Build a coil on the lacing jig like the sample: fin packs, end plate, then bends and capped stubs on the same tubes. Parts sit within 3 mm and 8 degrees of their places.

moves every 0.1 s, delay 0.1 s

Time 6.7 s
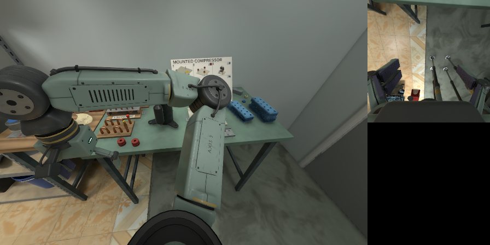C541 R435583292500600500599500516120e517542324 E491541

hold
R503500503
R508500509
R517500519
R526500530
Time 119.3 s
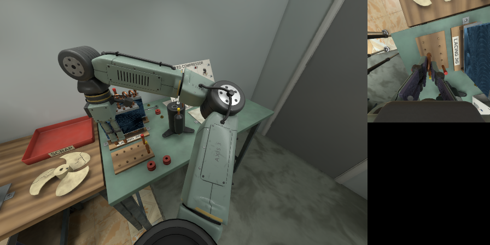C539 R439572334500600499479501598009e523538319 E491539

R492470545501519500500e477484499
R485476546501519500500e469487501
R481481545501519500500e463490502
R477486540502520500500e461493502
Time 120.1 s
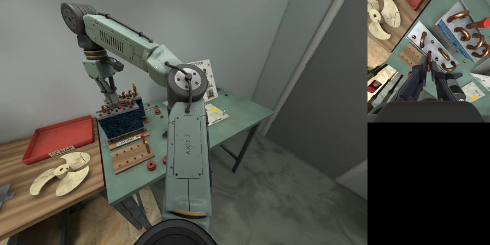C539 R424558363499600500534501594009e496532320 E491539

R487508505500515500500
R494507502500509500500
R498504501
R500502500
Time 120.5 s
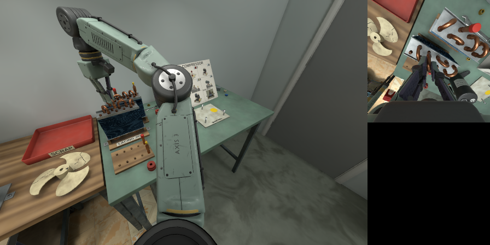C539 R420560364499600499547501588009e492532320 E491539

hold
hold
hold
R500503500
R500506500499500499500
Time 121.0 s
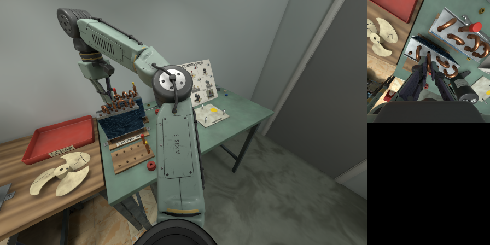C539 R420561364499600499547501588009e493533320 E491539

R500506501
R500505500
R500505500
R500505500
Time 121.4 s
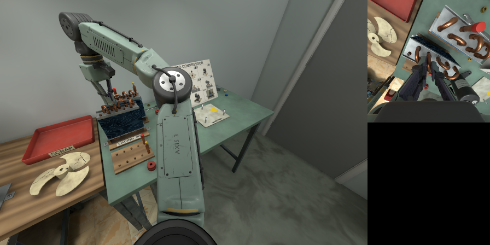C539 R420563364500600498547501588009e493534321 E491539

R500506500
R500506500
R500505500
R500504500
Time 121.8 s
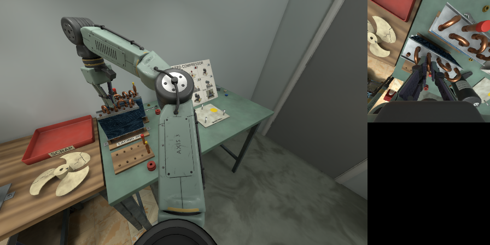C539 R420566364500600499547501588009e494535322 E491539

hold
hold
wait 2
R500500500500500500506
hold
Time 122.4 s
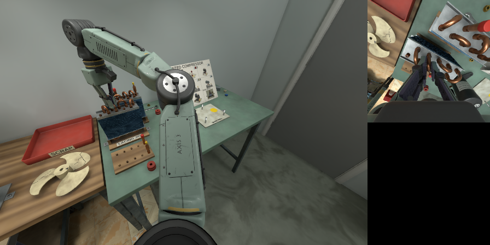C539 R420566364500600499547501588009e494535322 E491539

R500499500
R500497500
R500490500
R502485498500501500515
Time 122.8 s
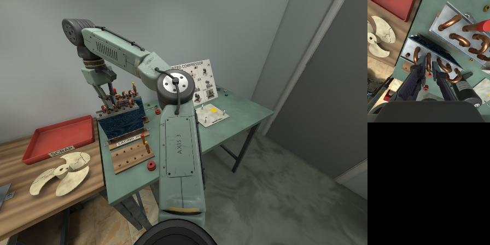C539 R421565364500600499547501588015e493535321 E491539

R512489491500504500500e514490495
R523497483500507500500e533492495
R535505476500509500500e548502499
R541511471500510500500e556507497
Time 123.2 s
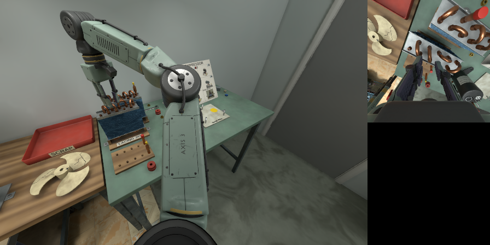C539 R427562359500600499553501585030e504532320 E491539

R545516468500510500500
R544519468500510500500
R541525470499509499500
R538533473499509499500e547510485
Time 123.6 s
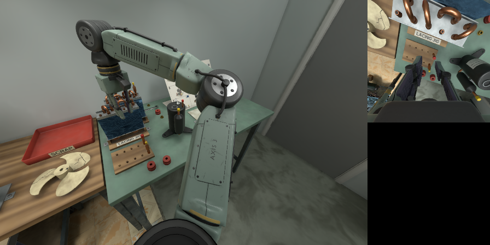C539 R445569346500600501565500576030e529535315 E491539

R533539477499508500500e542513485
R527542481499507500500e535515488
R517537488499505500500
R508529494500504499500
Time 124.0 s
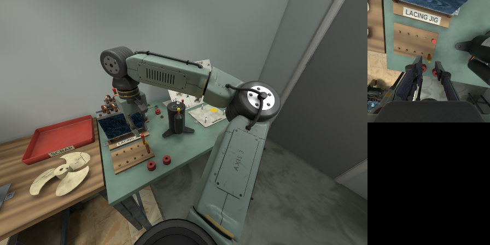C539 R458585337500600500572500569030e543541310 E491539

R503517497
R501507499
hold
hold
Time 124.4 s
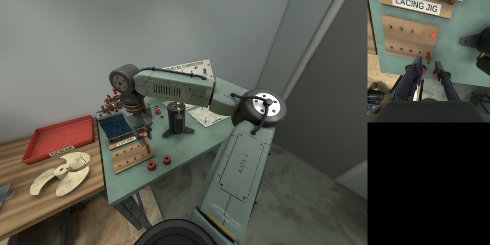C539 R459591336501600501574499567030e544543311 E491539

R500512500499500501500
R500523499
R501526500e505511502
R500522500500500500482e504507501
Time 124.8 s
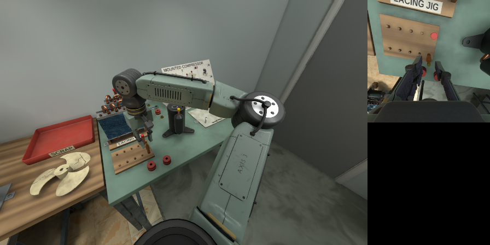C539 R459597336500600500574500567030e546546312 E491539

R500514500
R500507500
R500502500
hold
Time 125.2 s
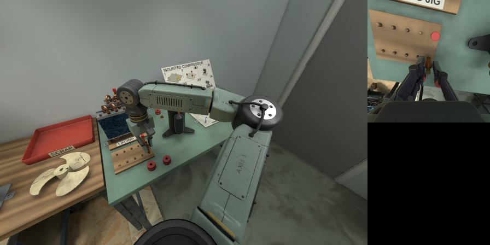C539 R459603336500600500574500567015e546548312 E491539

hold
R500491500500500501496
R498480500500502501500
R493466500500506500500
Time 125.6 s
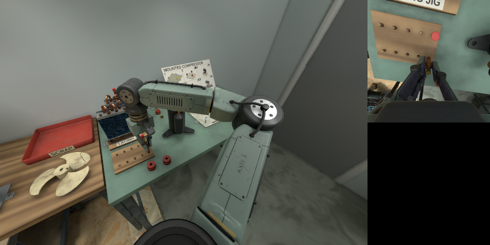C539 R458597336499600500576501565014e546547311 E491539

R484458499500510499500e481487507
R472458498500514499500e470485511
R461462496500517500500e461486515
R454467495500518500500e454487516
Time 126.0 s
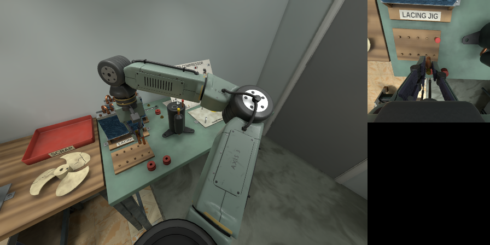C539 R446580335499600500588501548014e534540315 E491539

R451470494500519500500e452486513
R450471496501519501500e449489512
R451470501501519501500e448489508
R455471512501519502500e452488503
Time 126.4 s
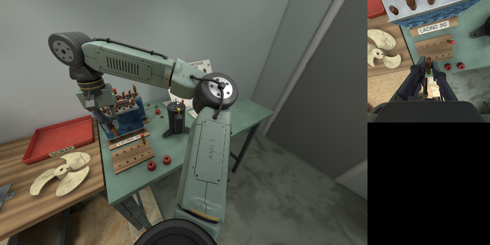C539 R427569334499600500597501525014e513535320 E491539

R462473524502519502500e454495503
R467475535502519502500e455498502
R473480541501518501500
R483488536500515500500
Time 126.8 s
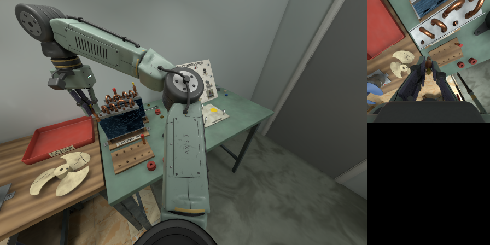C539 R412558349498600501600502495014e493533321 E491539

R490496525499513499500
R496502514
R499503506
R501502501500500500500
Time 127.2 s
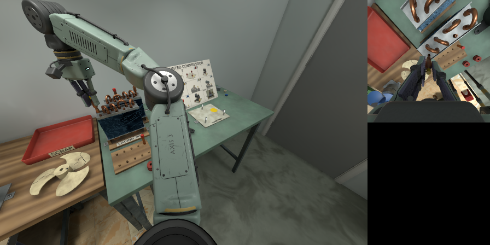C539 R410558354499600500599501487014e486534320 E491539

R501501500
hold
hold
R500502499500500499500
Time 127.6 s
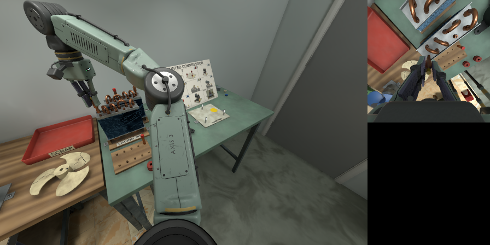C539 R411558354499600500599501487014e487534320 E491539

R500505499
R500506499
R500506500
R500505500
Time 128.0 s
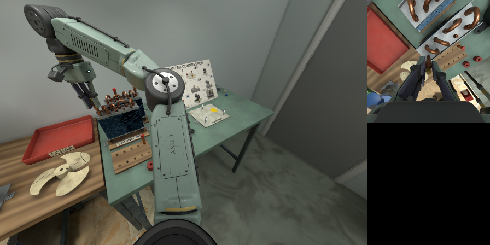C539 R410560353500600500599500487014e487535321 E491539

R500505500
R500506500
R500506500
R500505500
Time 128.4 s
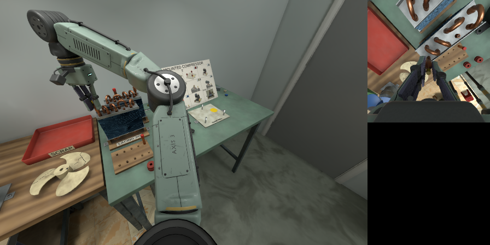C539 R410563353500600500599500487014e488536322 E491539

R501503500
hold
R500501500
hold
